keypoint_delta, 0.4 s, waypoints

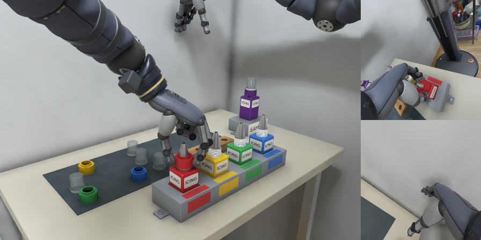R 34 59 957, 0 100 0, -70 0 72, 96, tips 15 -12 123, 21 106 124, 4 106 125, -13 107 122, -28 104 102. L 8 272 537, 0 100 0, -100 0 -4, 30, tips 15 -24 124, 24 -70 125, 6 -69 125, -10 -42 56, -22 -42 51. Camera 374, 0 34 94, 100 0 0

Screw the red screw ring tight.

R501500500 L501500500524501527474501473t500484496i499509498m500508497r500500500l501501501
